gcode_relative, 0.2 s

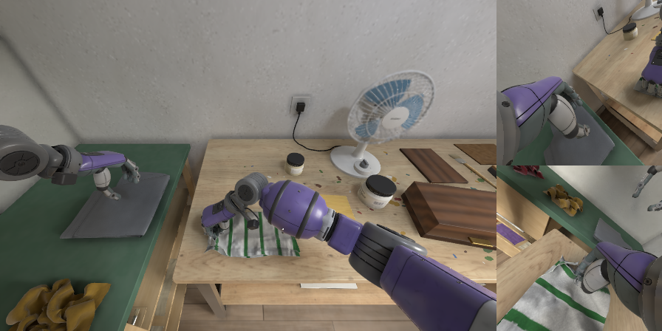R 381 96 167, 0 1 -100, -6 100 1, 0, tips 16 47 121, 21 58 125, 4 55 124, -12 53 122. L 419 324 345, 0 0 -100, -96 29 0, 43, tips 15 -18 124, 21 -76 126, 4 -77 126, -13 -76 122. Base. Head 0 43. Camera 100 0 721, 73 0 -68, 0 -100 0

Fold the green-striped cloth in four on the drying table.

T1 G91 G1 X-0.3 Y-0.6 Z2.5
T1 M100 (index) -0.9 -1.3 -0.7
T2 G91 G1 X0.0 Y0.0 Z0.0 A0.0 B0.0 C0.0 S43.7
